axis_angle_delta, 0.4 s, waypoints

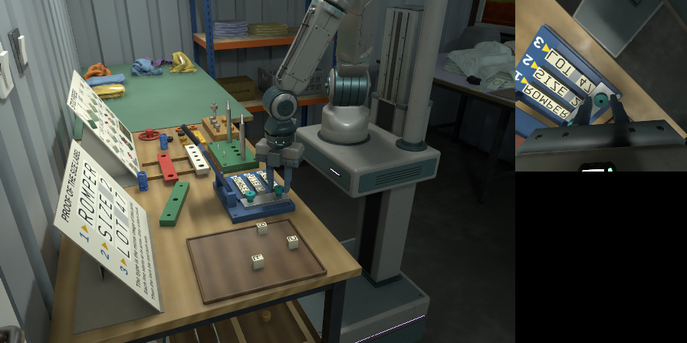R 366 165 61, 0 0 -100, -71 70 0, 33. Base. Camera 760 981 569, -34 -82 -46, -92 39 -1

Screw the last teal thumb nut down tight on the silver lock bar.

position: 0.0 0.0 0.3; rotation: -0.60 0.17 -0.78 0.4; gripper: 4.1
base: 0.0 0.0 0.0
